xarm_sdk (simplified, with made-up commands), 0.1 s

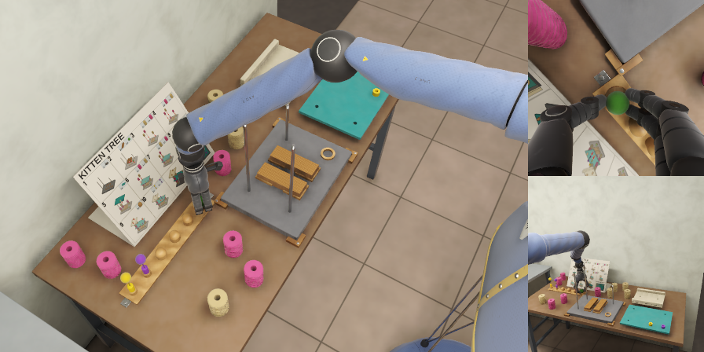R 961 -178 38, 0 1 -100, -65 76 1, 29, tips 0 -26 176, 15 24 177, -15 27 178. Base. Camera 425 588 1501, 22 -52 -83, -93 -37 -1
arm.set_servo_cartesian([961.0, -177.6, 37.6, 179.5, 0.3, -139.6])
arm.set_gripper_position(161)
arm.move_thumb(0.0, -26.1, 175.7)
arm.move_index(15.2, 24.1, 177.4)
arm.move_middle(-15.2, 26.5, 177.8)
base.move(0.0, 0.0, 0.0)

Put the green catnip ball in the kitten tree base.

arm.set_servo_cartesian([960.9, -177.5, 51.8, 179.5, 0.3, -139.6])
arm.set_gripper_position(79)
arm.move_thumb(0.0, -8.6, 169.7)
arm.move_index(15.2, 11.2, 173.4)
arm.move_middle(-15.2, 9.1, 172.4)
base.move(0.1, 0.0, 0.0)
